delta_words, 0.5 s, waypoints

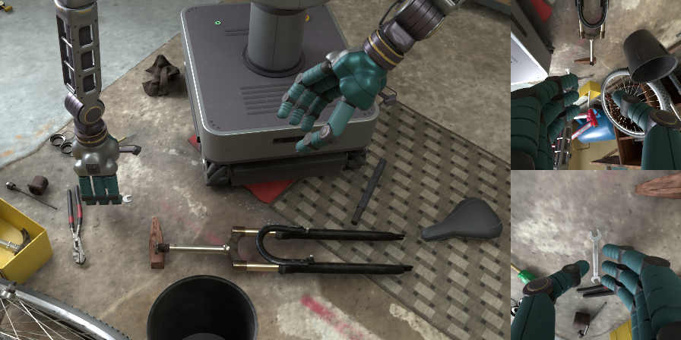R -358 1346 1037, 2 100 1, 8 1 -100, 25, tips 0 -28 231, 37 25 234, 0 25 234, -37 24 235. L 169 900 888, -56 81 -14, 9 -11 -99, 70, tips 0 50 232, 37 -48 235, 0 -48 235, -37 -47 234. Camera 1402, 5 76 65, 100 -7 0

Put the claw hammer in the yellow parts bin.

R left 2 down 20 tipnear 1 tipleft 1 close 12t500507498i500496499m500496499r500495499 L right 0 tipaway 0 open 1t500500500i500500500m500500500r500500500
